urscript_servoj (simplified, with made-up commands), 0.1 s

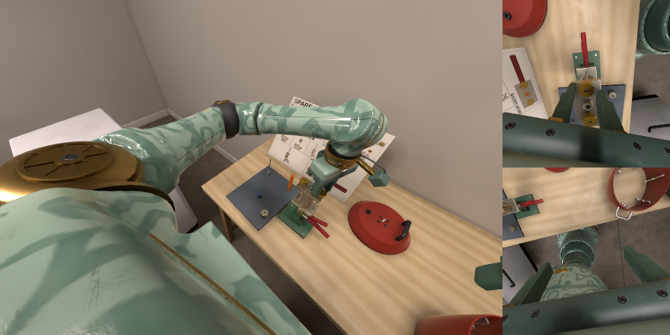R joints 145 42 -105 129 161 -101 111, 306 -149 429, 0 0 -100, 0 -100 0, 110. L joints 78 29 -71 107 123 -129 -169, 441 105 234, 0 -1 -100, -95 32 -1, 33. Torso joints 348. Base. Camera 118 56 622, 47 47 -75, 71 -70 0
right: servoj([2.5309, 0.7298, -1.8359, 2.2459, 2.8066, -1.7643, 1.9360])
right: rq_move(0)
left: servoj([1.3533, 0.5077, -1.2457, 1.8700, 2.1443, -2.2539, -2.9455])
left: rq_move(179)
set_torso([0.348])
set_base([0.000, 0.000, 0.0000])

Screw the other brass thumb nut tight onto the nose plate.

left: servoj([1.4121, 0.5192, -1.3028, 1.8689, 2.1472, -2.1890, -2.6775])
